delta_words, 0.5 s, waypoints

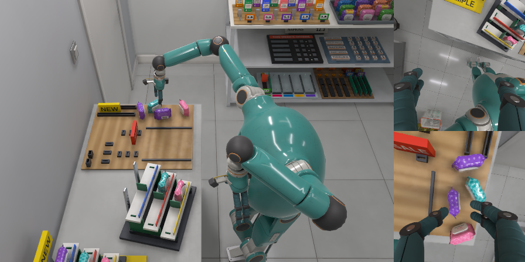R -217 1396 1561, -10 99 4, -20 -6 98, 39, tips 0 -28 146, 12 27 147, -12 28 147. L 101 1020 676, 0 100 0, -25 0 97, 126, tips 0 75 145, 12 -74 147, -12 -74 147. Base. Camera 1543, -1 73 69, 100 1 0

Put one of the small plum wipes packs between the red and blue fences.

R right 11 down 12 near 5 tipnear 3 ccw 3 tipright 5t500500500i500500500m500500500 L right 0
